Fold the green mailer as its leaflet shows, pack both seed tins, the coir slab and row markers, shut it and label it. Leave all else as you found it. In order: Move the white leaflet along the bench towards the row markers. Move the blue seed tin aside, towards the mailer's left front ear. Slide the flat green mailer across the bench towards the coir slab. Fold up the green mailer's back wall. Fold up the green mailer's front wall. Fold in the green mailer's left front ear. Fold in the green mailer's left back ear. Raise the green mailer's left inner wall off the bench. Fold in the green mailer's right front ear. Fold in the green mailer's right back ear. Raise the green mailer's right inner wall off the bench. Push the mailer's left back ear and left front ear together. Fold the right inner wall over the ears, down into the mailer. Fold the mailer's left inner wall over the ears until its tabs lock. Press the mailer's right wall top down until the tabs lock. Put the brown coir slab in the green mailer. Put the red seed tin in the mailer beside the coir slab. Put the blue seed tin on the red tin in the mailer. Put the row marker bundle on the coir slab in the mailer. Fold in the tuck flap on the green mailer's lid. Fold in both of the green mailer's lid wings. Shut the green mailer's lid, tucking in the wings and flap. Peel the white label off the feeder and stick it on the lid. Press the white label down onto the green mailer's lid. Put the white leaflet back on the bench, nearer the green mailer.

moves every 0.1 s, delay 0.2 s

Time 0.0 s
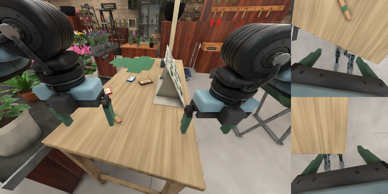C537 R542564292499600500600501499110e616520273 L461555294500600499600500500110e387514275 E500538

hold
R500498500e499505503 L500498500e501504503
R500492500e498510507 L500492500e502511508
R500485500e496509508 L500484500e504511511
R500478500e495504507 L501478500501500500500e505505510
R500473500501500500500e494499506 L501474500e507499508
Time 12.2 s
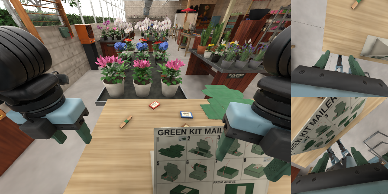C537 R550560269501598481589490455070e623526271 L452563286500600500600500500060e379531277 E500538

E500503
E500517
E500537
E500549
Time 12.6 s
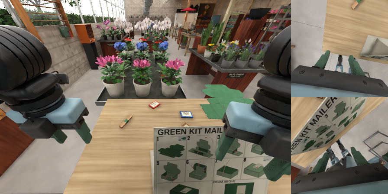C538 R550559269501598481589490455070e623526271 L452563286500600499600500500060e379531277 E500539

E500541
hold
hold
hold
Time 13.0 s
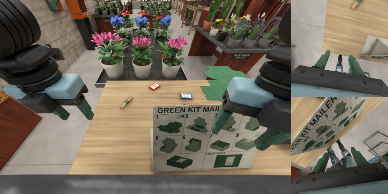C548 R550556271501598481588490454070e623523273 L452559288500600499600500500060e379527280 E500549

hold
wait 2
R505493511495512498500
R509486523491524497500
R509486530489528496500
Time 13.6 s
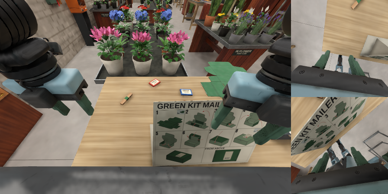C549 R550556271501598481588490454070e623522274 L452559288500600499600500500060e379527280 E500550

R508491532488529496500
R507496534488530496500e499502502
R508500534489530496500e498501502
R509504534489529495500e498503503
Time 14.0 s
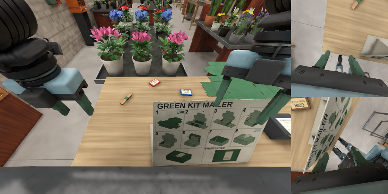C549 R554550283496594465563476426070e623523274 L452559288500600500600500500060e379527280 E500550

R510506534489529495500e498503503
R509505532490527496500
R507505527492523497500
R504503515496513498500
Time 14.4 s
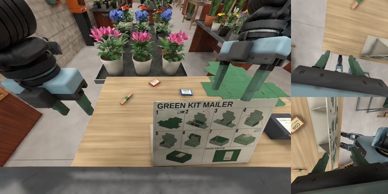C549 R558551299483587453523457412070e623524275 L452559288500600500600500500060e379527280 E500550

R501501504499504499500
hold
hold
R500500501500500500500
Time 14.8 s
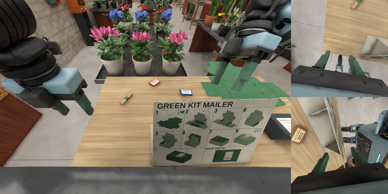C549 R560553306475584451502450414070e622525275 L452559288500600500600500500060e379527280 E500550

hold
R498508496500500500496
R494522488
R492529484500500500492
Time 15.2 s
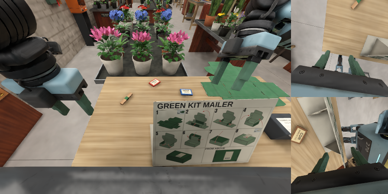C549 R560553306475584451502450414070e622525276 L452559288500600499600500500060e379527280 E500550

R492528484
R492524486500500500492
R493523487
R495517491
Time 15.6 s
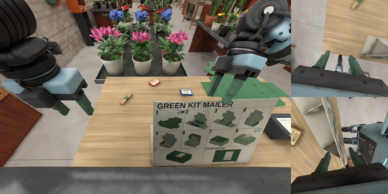C549 R557563300475584451502450413058e625530274 L452559288500600499600500500060e379527280 E500550

R498508496
hold
hold
R500500500500500500460
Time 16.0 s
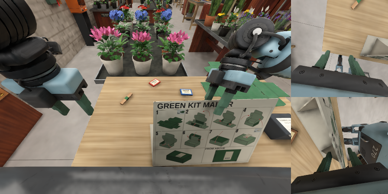C549 R555570296475584451502450414050e626533273 L452559288500600499600500500060e379527280 E500550

R500500500500500500460
R500500500500500500460
R500499500500500500468
hold
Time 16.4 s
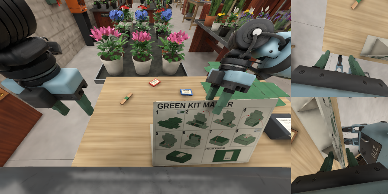C549 R555571296475584451502450414032e626533273 L452559288500600500600500500060e379527280 E500550

R500500500
R500495500e500494499
R500486500
R500479500
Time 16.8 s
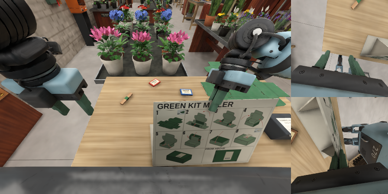C549 R555571296475584451502450413003e626533273 L452559288500600499600500500060e379527280 E500550

R500477500
R500482500
hold
R500498500
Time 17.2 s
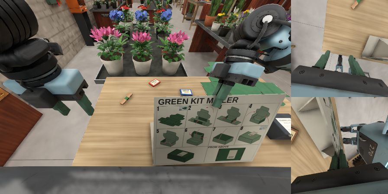C549 R555563296475584451502450413003e626530273 L452559289500600499600500500060e379527280 E500550

hold
hold
R482494498 L486508501
R465490497 L472516502
R454489500e474488523 L461522502
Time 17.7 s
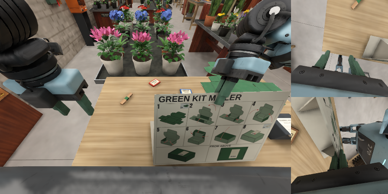C549 R555561296475584451502450413003e625529273 L452559289500600499600500500060e379527280 E500550

R452492506500501500500e468488526 L458524503500501500500
R454497512e465491526 L464521503
R456501517 L473516502
R456505520 L485509501
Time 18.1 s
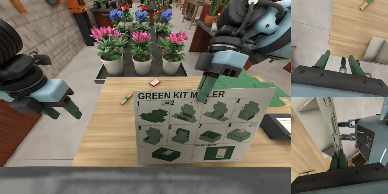C549 R537557297475584451501450413003e615525282 L437568290500600499600500499060e367535267 E500550

R456506521499501500500
R456507520 L500500500501500500500
R456508517
R454508511e457499513
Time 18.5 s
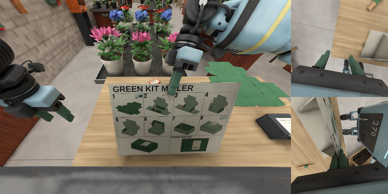C549 R517559305475584451501450413003e597524294 L430572290500600499600500499060e362538259 E500550

R453507504
R453504495500501500500
R454501487
R459498478
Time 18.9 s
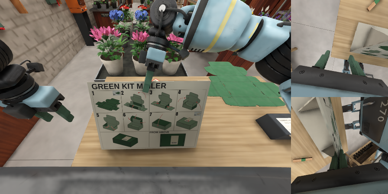C549 R497563310475584451501450414003e578524300 L430572290500600500600500499060e362537259 E500550

R463496472
R469498473
R477503479
R488512488
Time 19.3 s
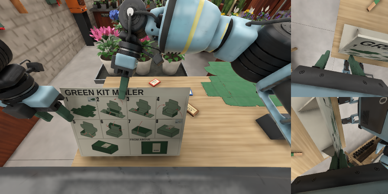C549 R478562302474584452500450413003e564523301 L430572290500600500600500499060e362537259 E500550

R495519494
R500517498e499509502
R501511500e500504501
R501505500e501501500
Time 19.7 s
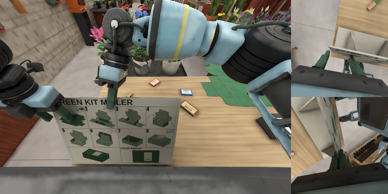C549 R471567296474584452500450413003e560525302 L430572290500600500600500499060e362537259 E500550

hold
hold
hold
R500500500500501500540
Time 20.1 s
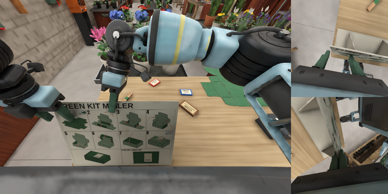C549 R471571296474584452500450413003e560526302 L430573291500600500600500499060e362538259 E500550

R500500500500501500540
R500500500500500500540
R500500501500500500539
hold
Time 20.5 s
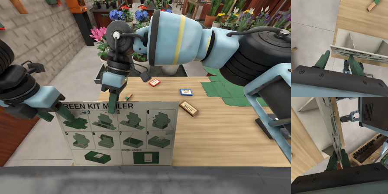C549 R471571296474584452499450413021e560526302 L430573291500600500600500499060e362538259 E500550

R500500500
R501498501
R503489506
R506478512
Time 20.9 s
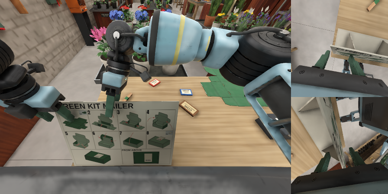C549 R471571296474584452499450413060e560526302 L430573291500600500600500499060e362538259 E500550

R509471516
R510469518
R512474518
R515483518501499499503
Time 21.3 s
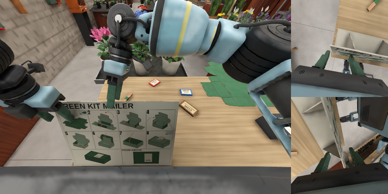C549 R474563301474584452499450413060e560523301 L430573291500600500600500499060e362538259 E500550

R522499522503499498500
R529515526505500498504
R537523531506500497500
R542526534507499497504
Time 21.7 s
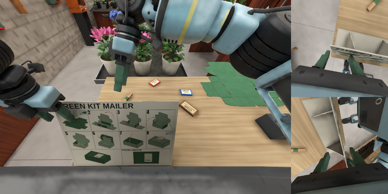C549 R481556310475585454499452412063e563520301 L430573291500600500600500499060e362538259 E500550

R543527534507500497500e523505500
R544527534507500496504
R544526533507499496500
R544526532507499496503
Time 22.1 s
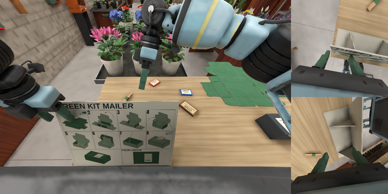C549 R499567324479590462497461408071e573523301 L430573290500600500600500499060e362538259 E500550

R545527532508500496500
R545527532508500496500
R546528531507500496500
R546527531507500496500
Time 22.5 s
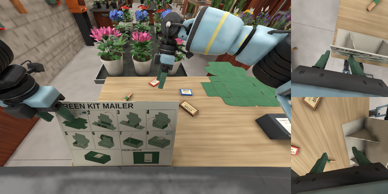C549 R519579338485595472496471404078e582527300 L430572290500600500600500499060e362538259 E500550

R546528530507500496500
R545528529507499497503
R546528529508499497500e511508497
R546528528508500496500
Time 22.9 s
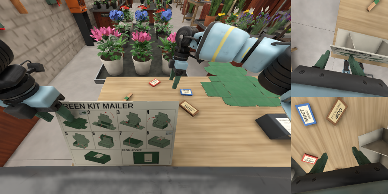C549 R539591352491598482495482402078e589533298 L430572290500600500600500499060e362538259 E500550

R546528528507500496500
R544528526507500496500
R538524522506500497500
R529518517505500498500
